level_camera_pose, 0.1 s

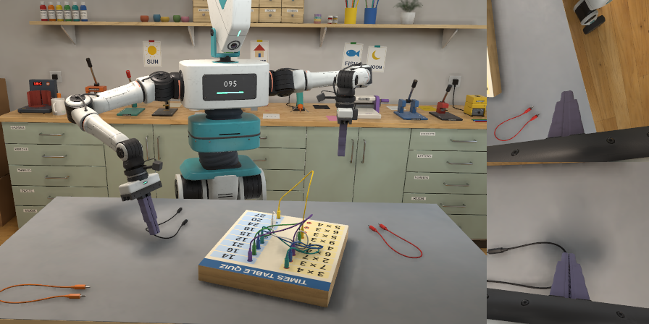R -270 620 1248, 27 95 -16, -53 1 -85, 1. L 353 449 1529, 0 100 0, 16 0 99, 0. Base. Camera 660, 0 30 95, 100 -1 0
R433655562527595484447501415001 L588612632500600500516500599000 B500500500

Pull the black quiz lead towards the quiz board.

R433660558525595484446500416000
